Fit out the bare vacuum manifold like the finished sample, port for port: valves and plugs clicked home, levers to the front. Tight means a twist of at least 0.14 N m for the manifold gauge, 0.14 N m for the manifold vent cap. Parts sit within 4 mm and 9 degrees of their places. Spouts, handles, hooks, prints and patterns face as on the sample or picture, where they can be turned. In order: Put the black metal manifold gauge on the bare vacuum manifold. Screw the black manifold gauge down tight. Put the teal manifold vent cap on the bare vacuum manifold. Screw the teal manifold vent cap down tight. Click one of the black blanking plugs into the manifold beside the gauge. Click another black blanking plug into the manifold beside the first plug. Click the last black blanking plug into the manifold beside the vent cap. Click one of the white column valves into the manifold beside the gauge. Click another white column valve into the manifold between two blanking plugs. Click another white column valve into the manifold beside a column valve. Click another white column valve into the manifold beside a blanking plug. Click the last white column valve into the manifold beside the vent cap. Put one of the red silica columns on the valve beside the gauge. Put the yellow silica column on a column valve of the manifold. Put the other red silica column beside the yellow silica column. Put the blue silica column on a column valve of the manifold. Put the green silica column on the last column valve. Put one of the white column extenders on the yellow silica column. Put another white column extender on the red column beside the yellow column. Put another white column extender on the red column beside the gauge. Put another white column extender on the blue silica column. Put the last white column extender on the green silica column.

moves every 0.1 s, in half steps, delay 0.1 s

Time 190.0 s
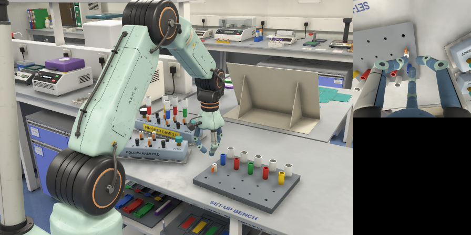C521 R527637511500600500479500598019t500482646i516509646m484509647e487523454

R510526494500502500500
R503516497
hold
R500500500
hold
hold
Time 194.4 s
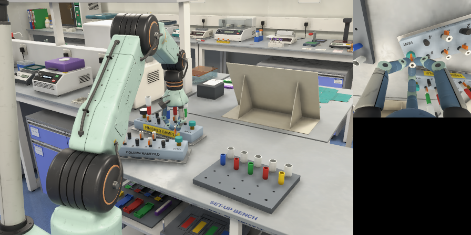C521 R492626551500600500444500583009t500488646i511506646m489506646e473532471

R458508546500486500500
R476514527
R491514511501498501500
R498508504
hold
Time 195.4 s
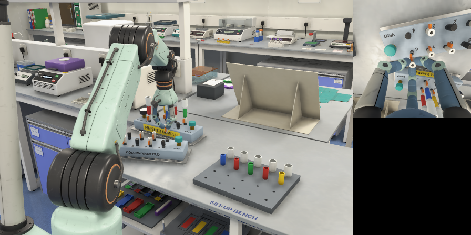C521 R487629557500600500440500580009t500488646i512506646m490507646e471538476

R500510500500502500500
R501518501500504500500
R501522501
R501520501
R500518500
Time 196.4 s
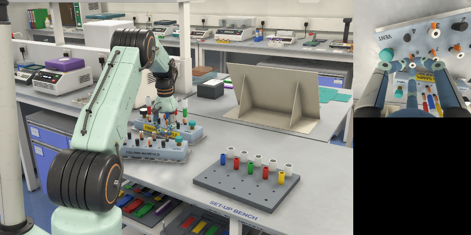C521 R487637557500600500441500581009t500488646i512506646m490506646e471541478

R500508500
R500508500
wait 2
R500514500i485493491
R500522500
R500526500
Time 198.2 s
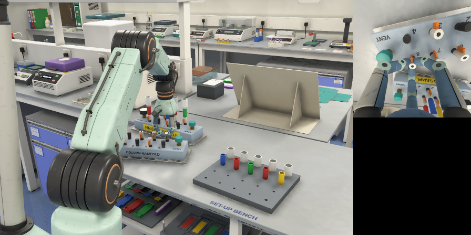C521 R487639557500600500441500581009t500488645i512507645m489505645e472542479

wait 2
Rt500505498i493496497m507497497
Rt500501500i499500500m500501500
Rt500498500i502501500m498501500
Rt500497499i502501499m498501499
Rt500498499
Rm499501500
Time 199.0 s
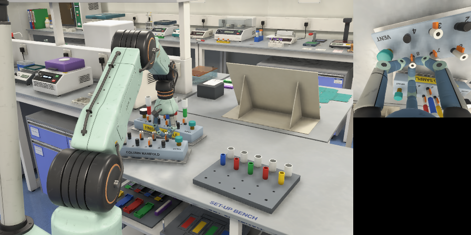C521 R487638557500600500441500581014t500485645i514508646m487506645e471541478

R500494500
R500482500t500499501i501501501m498502501
R501470499t500498501m498502501
R504462496t500498501i502501501m498502501
R518466487t500498501
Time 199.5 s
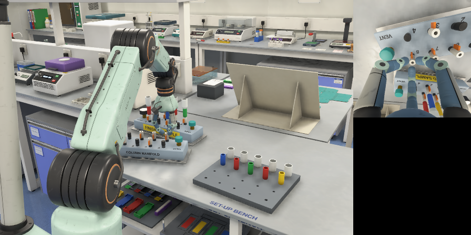C521 R487633557500600500441500581017t500483646i515509646m485508646e471539477

R537474472500498500500
R558484457500494500500m499501500
R576490444499492499500
R583498437499492499500
R589502435500492500500
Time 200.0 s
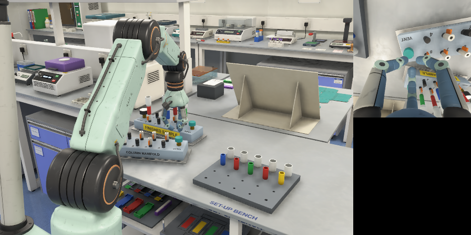C521 R502628546500600500438500578020t500482647i516509646m484509646e478531468

R589504435500492500500
R588504433499492499500
R588506433499492499500
R589506435500492500500
R589506435500492500500
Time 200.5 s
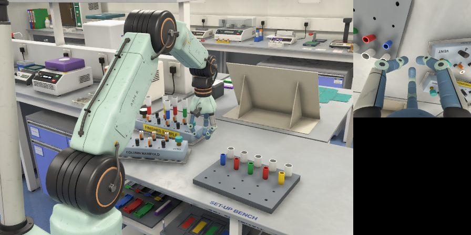C521 R526629528500600500432500573021t500482647i516509646m484509646e488528460

R587506436499492499500
R589506435499492499500
R587506436499492499500
R588508433499492499500
R586512434499492499500
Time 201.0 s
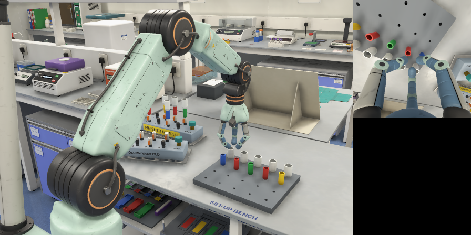C521 R552631508500600500426500567021t500482647i516509646m484509646e498529453

R580516440500494500500
R571520448500494500500
R552520462
R531520478500498497500
R512516492
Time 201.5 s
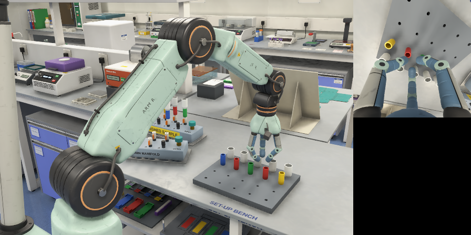C521 R568636496499600500423499564021t500482647i516509646m484509646e507533449

R503508497
R500504500
hold
hold
hold
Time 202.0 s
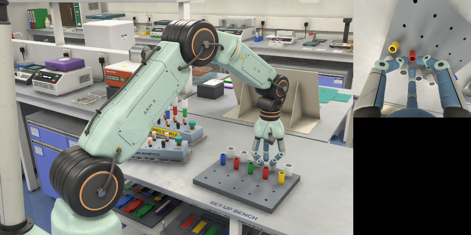C521 R569637495500600500423500563021t500482647i516509646m484509646e507533449

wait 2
R500512500t500497500i502502500m498501500
R500524500
R500530500i502501500
R500528500
R500524500
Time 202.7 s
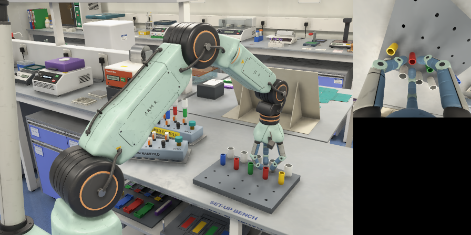C521 R569643495500600500423500563025t500479647i518510646m482510646e509536451

R500518500
hold
hold
R500500500
hold
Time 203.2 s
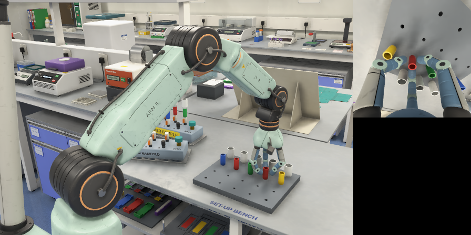C521 R569646495500600500423500563026t500479647i518510646m482510646e509537451

Rt500505500i496498500m504498500
hold
Rt500505500i496498500m504498500
Rt500505500i496498500m504498500
Rt500505500i496498500m504498500
Rt500501499i499499499m501499499
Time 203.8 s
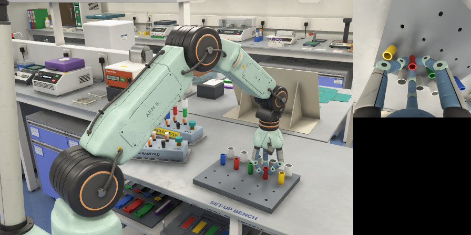C521 R569646495500600500423500563015t500485647i514508647m486508647e509537451

Rt500506496i491495495m508495495
Rt500512493i484491490m516491490
R500498500t500516491i480489487m519489487
R500490500t500515492i481489488m519489488
R500478500m518489489
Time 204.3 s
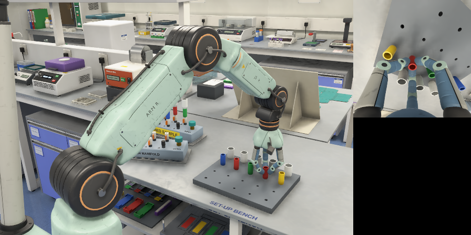C521 R569645495500600500423500563012t500487645i513507646m488508645e509536451

R497460500t500514493m517489489
R494446502
R478436511500498500500
R456434520499496501500
R432446531499494501500
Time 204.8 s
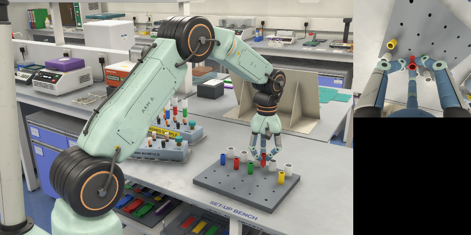C521 R564630498500600500422500562012t500487646i513507646m489508645e503529449

R414458539500494500500
R405472544500494500500
R402482544499492501500
R399490546500492503500i480491488
R401492548501492501500
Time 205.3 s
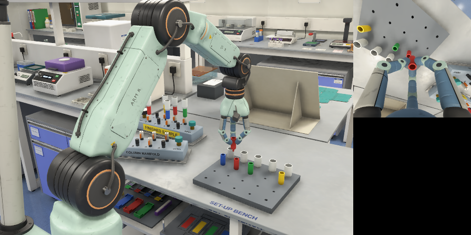C521 R538623509500600500418500557012t500487646i513507646m489508645e489521450

R402494547501492501500
R401496545500492500500
R401496545499492501500m516488490
R401494545500492503500
R401494545501492501500
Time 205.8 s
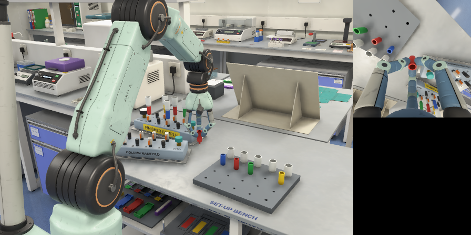C521 R511621522500600500414501550012t500487646i512507646m488507645e478518453

R402496544501492501500
R401496545501492501500
R399494546500492500500
R399494546500490500500
R401496545500492503500
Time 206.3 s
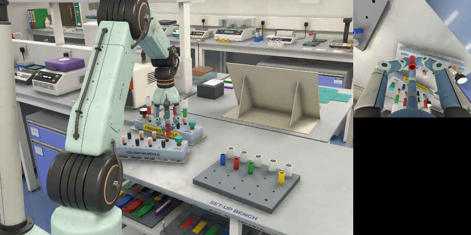C521 R484620535501600500410501543012t500487646i512507646m488507646e468519458

R401496545500492503500
R399496546501492501500
R401500545501492501500
R401502545501492501500
R413508540500492500500
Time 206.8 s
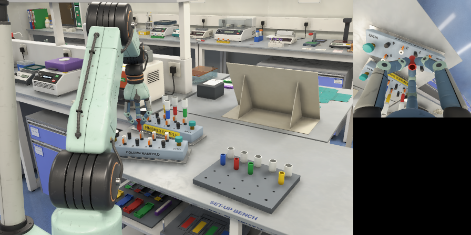C521 R457620547500600500407500537012t500487646i512507646m488507646e458525467

R432514531500494500500
R455516521
R478516511m518489489
R493510504
R499506501501500501500
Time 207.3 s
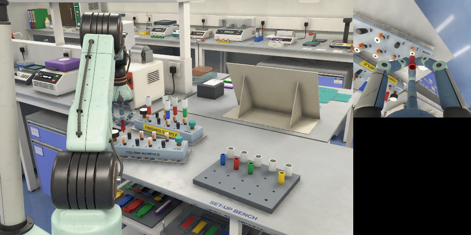C521 R446623552501600500406501534012t500487646i512507646m488507646e453530472

hold
hold
R501500499
hold
hold
hold
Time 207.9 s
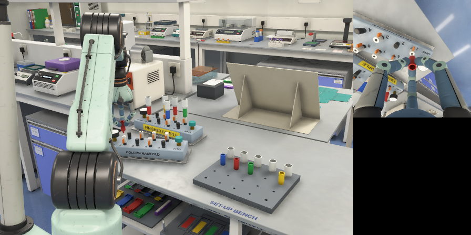C521 R446624552500600500406500534012t500487646i512507646m488507646e453529472

R501506499
R501512499
R501514499
R500512500
R500510500
R500510500
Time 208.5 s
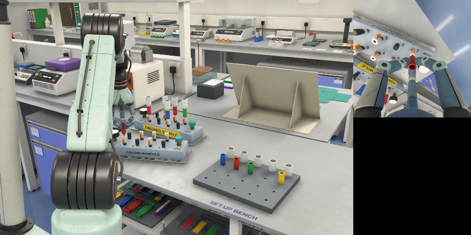C521 R446626552500600500406500534012t500487646i512507646m488507646e453530472

R500510500
R500510500
hold
R500506500
hold
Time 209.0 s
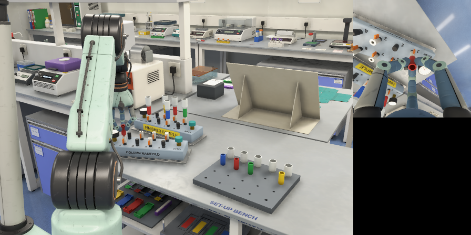C521 R446628552500600500406500534011t500487646i512507645m488507645e453531473

hold
R500512500t500520488i474485481m525484481
R500518500t500523486i471484478m528483478
R500520500i471484477m528483478
R500522500t500523486
R500524500
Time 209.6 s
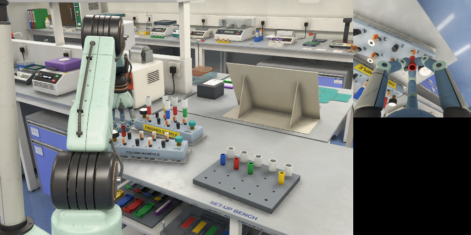C521 R446630552500600501406500534011t500487645i512507645m488507645e453531473

R499522499i471484478
R499522499
hold
R500514500
R500508500
R500502500
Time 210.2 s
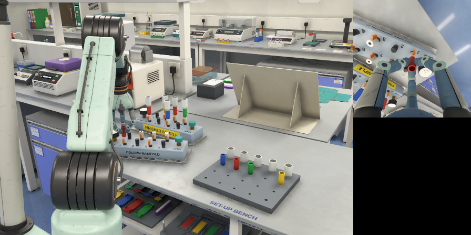C521 R446630552500600501406500534010t500487645i511507644m488506645e453532473

R500498500
R500498500
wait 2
Rt500512494i485491491m516491491
Rt500499500i499500500m501500500
Rt500498500i502501500m498501500
Rt500496500i503502500m497502500
Rm498501499
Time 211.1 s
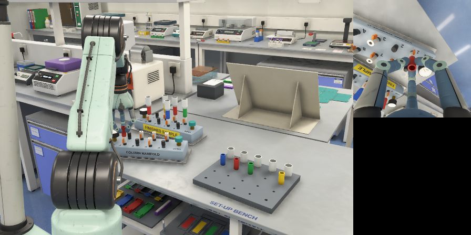C521 R446630552500600500406500534015t500484646i513508645m486508646e453531473

hold
Rt500498500m499501500
Rt500498500i502501501m498501501
R499494499m498502501
R499480499t500498501i503501501
R501468499
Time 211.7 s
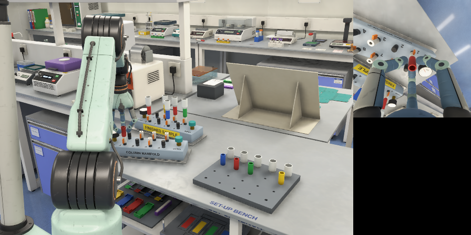C521 R446629552500600500406500534023t500480646i516510646m483510646e453531473

R504462499
R519466491
R539476481
R564486470
R585494460
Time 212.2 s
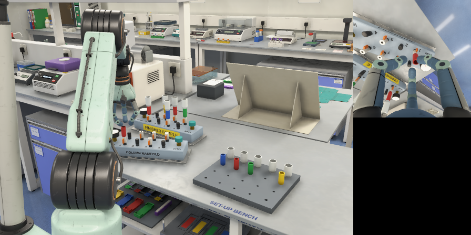C521 R454621548500600500406500534025t500479647i518510646m483510646e457525467

R593500455
R598506453
R599508452
R599510452
R598510453499502499500
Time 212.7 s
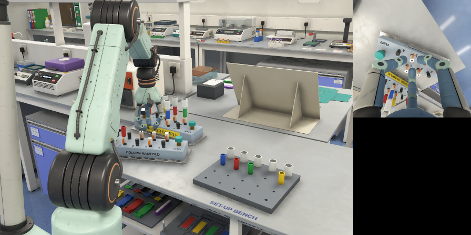C521 R478622537499600501406499534025t500479647i518510646m483510646e468520459

R599510452
R598510453
R596510455
R599510452
R596508452
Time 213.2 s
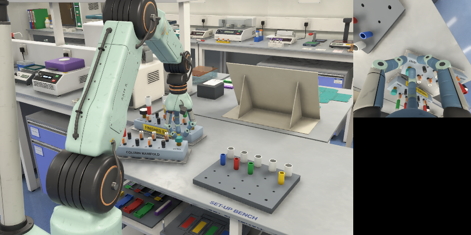C521 R505625524499600500406499535025t500479647i518510646m483510646e477518453

R599510452
R598510453
R598510453
R598510453500502497500
R595510453
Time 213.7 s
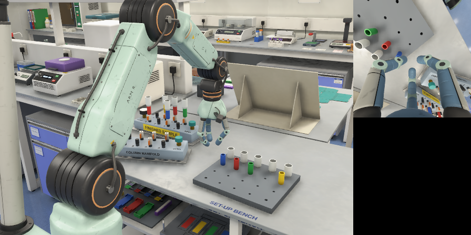C521 R532627510499600500406499535025t500479647i518510646m483510646e488521450

R595510453
R599512452
R599512452
R598514453
R598514453500502500500
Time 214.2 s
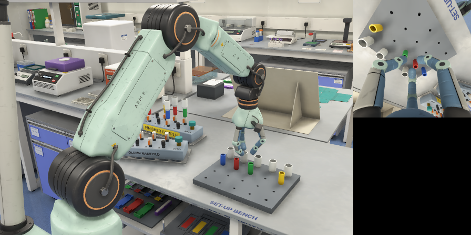C521 R558630497500600500407500536025t500479647i518510646m483510646e501527447

R588518457
R577522464
R554524474
R532522485
R513516494
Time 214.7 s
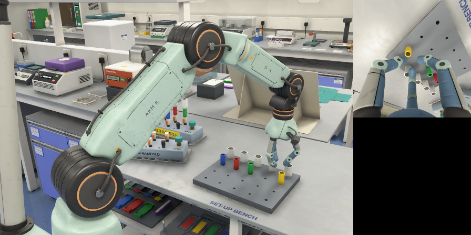C521 R578636487499600500407499536025t500479647i518510646m483510646e512536446

R504508499
R501502499
R500502500
hold
hold
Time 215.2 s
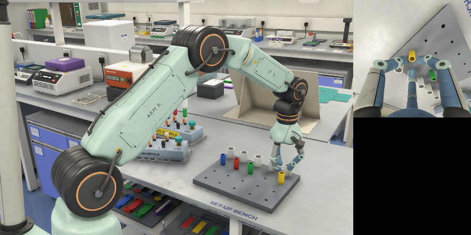C521 R579637487500600500407500536025t500479647i518510646m483510646e513536446

hold
hold
R500512500
R500524500
R500530500
R500530500
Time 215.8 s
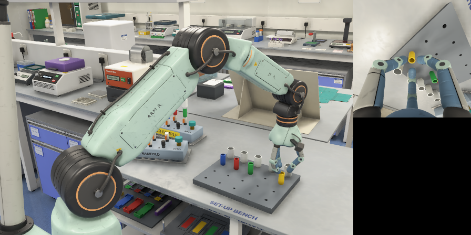C521 R579641487500600500407500536025t500479647i518510646m483510646e514538447

R500526500
R500518500
R500508500
hold
R500500500
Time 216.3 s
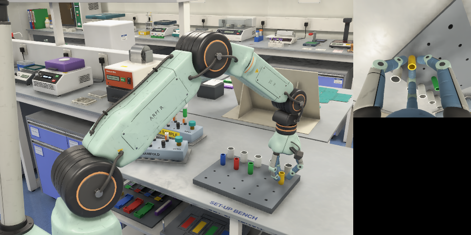C521 R579646487500600500407500536025t500479647i518510646m483510646e515540447

hold
Rt500506500i496498501m503498501
hold
Rt500506500i495498500m504498500
Rt500506500i494497500m505497500
Rt500506500i494497500m505497500
Rt500503498i495497497m504497497
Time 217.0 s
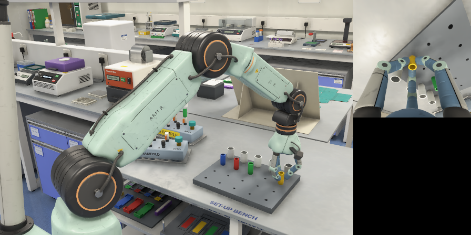C521 R579646487500600500407500536014t500486647i513508648m486508648e515540447

Rt500509494i488493492m512493492
Rt500515491i481489487m519489487
R500498500t500516491i480488486m520489487
R500490500
R500478500
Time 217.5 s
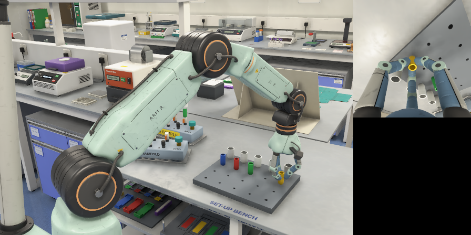C521 R579645487500600500407500536011t500487646i512507646m487507646e515539447

R499464501
R491452505
R472450517
R451454532
R428462548
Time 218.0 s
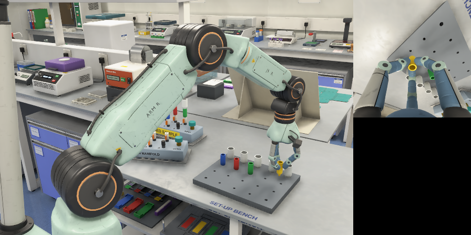C521 R575634489500600500407500536011t500487646i512507646m487507646e509532447

R413470556
R409480557
R409486557
R406488559
R407488558500498500500
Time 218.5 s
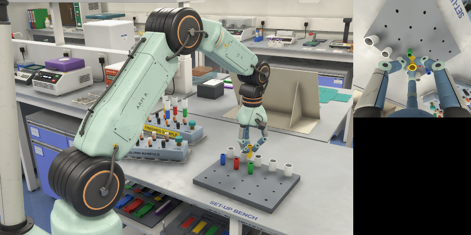C521 R551628505500600500407500536011t500487646i512507646m487507646e495525451

R406490559
R406490559
R407490561
R407490561
R406490559
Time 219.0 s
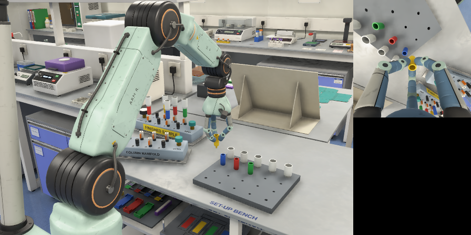C521 R526625521501600500407501536011t500487646i512507646m487507646e484523456

R406490559
R406490559500498503500
R406490559
R407490558
R406490559
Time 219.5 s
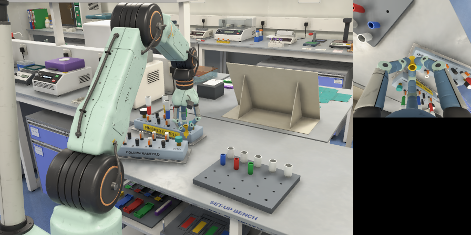C521 R500622538500600500406501535011t500487646i512507646m487507646e474525463

R407490558
R407490561
R407494558
R407498558
R418504552
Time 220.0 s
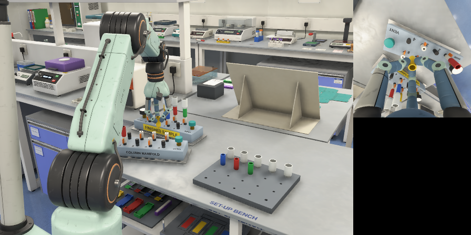C521 R475620554500600500406501535011t500487646i512507646m487507646e464532473

R432510544501498501500
R457514527
R478514514
R491512505
hold
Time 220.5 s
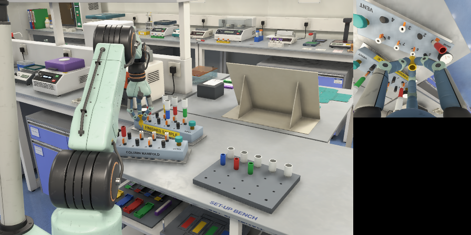C521 R462623562500600500406500534011t500487646i512507646m487507646e459538478

hold
R501500501
hold
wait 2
R500506500
R503512500
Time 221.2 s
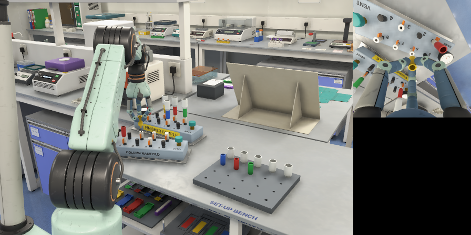C521 R462623563500600500406500534011t500487646i512507646m487507646e459539479

R503516500
R500514500
R500512500
R500512500
R500512500
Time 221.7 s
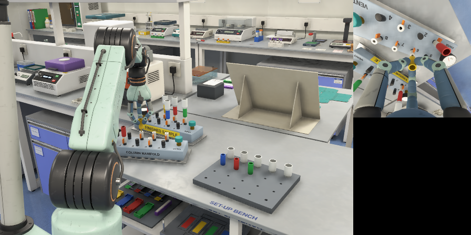C521 R462627563500600500406500534011t500487646i512507646m487507646e460540479

R500510500
R500508500
hold
hold
R500510500t500522487i473485480m526484481
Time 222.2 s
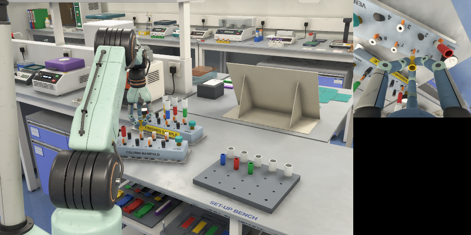C521 R462628563500600500406500534011t500487646i512507646m487507646e460540480

R500516500t500524484i470483476m529483477
R500520500
R500522500t500524485m530483477
R500522500
R501522499
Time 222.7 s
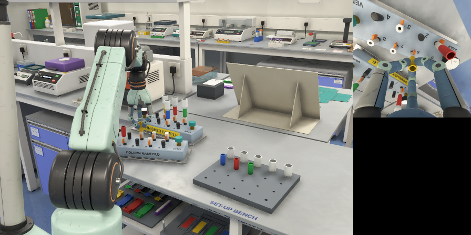C521 R462630563500600501406500534010t500488645i511507646m487507646e460541480

R500524500
hold
R500516500
R500508500
R500502500
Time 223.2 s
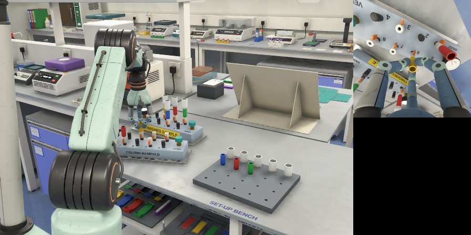C521 R462630562500600500406500534010t500488645i511507645m487507646e460541480

R500498500
R500498500
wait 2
Rt500513493i484490490m517490490
Rt500500499i499500500m501500500
Rt500498500i502501500m498501500
Rt500496500i503502500m497502500
Rt500495500i504502499m496502499
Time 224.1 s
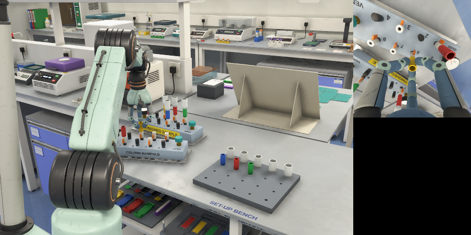C521 R462630562500600500406500534015t500485646i513508646m485508646e460540480

Rt500494500i505502500m496503500
Rm498501500
Rt500498501i502501501
R500492500
R500480500
